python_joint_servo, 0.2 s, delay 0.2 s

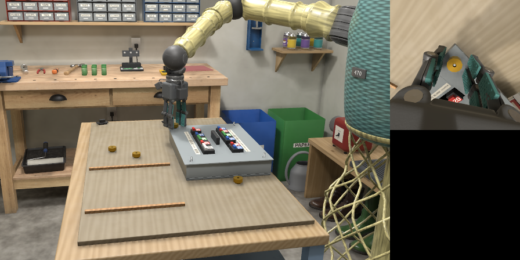R joints 108 64 54 112 -89 -69 113, 662 -381 89, 0 1 -100, -93 -38 -1, 44. Torso joints 745. Base. Camera 1054 1020 528, -30 -90 -31, -95 31 2
arm.servo_j([1.888, 1.116, 0.946, 1.950, -1.560, -1.198, 1.974])
arm.gripper.move(0.044)
torso.move(0.745)
base.move(0.000, 0.000, 0.000)

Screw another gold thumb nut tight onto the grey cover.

arm.servo_j([1.912, 1.115, 0.948, 1.955, -1.551, -1.216, 1.957])
arm.gripper.move(0.043)
